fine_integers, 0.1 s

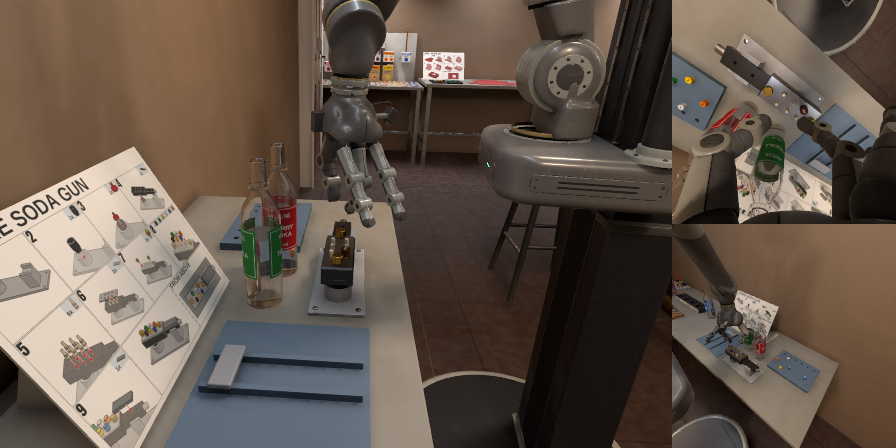R 413 133 189, 4 -4 -100, -65 76 -6, 34, tips 0 -29 176, 30 125 157, 0 28 178, -30 125 157. Base. Camera 298 879 451, 15 -91 -39, -98 -17 2
41322,13273,18869,-10825,29199,-771,3443,0,-2930,17572,3034,12463,15684,0,2842,17802,-3034,12456,15698,0,0,0

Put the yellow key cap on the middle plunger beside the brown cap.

42194,10729,22958,-6564,30637,-434,3379,0,-2950,17567,3034,12469,15678,0,2757,17773,-3034,12411,15748,-2,0,6
